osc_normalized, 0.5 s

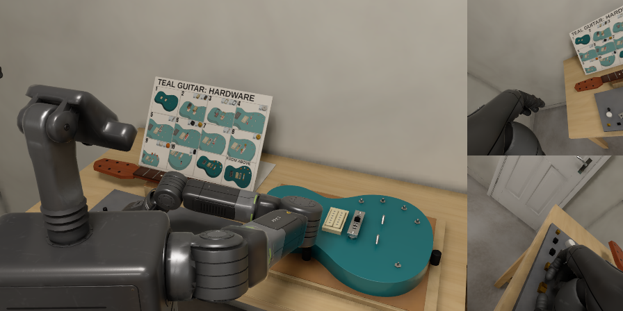R 420 21 1, 4 9 -99, 41 91 10, 11, tips 18 29 107, 17 65 108, 6 44 74, -10 41 66, -21 39 60. L 390 270 460, 1 -1 -100, -100 0 -1, 96, tips 15 12 123, 21 -106 124, 4 -106 125, -13 -107 122, -28 -104 102. Base. Camera -529 -263 817, 86 2 -51, 1 -100 -2

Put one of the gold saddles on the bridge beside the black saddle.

[-0.001, -0.003, -0.025, 0.000, 0.000, 0.000, 0.92, -0.001, 0.032, -0.002, 0.007, -0.031, -0.006, 0.000, 0.000, 0.000, 0.000, 0.000, 0.000, 0.000, 0.000, 0.000, 0.000, 0.000, 0.000, 0.000, 0.000, 0.000, -1.00, 0.000, 0.000, 0.000, 0.000, 0.000, 0.000, 0.000, 0.000, 0.000, 0.000, 0.000, 0.000, 0.000, 0.000, 0.000, 0.000, 0.000, 0.000]
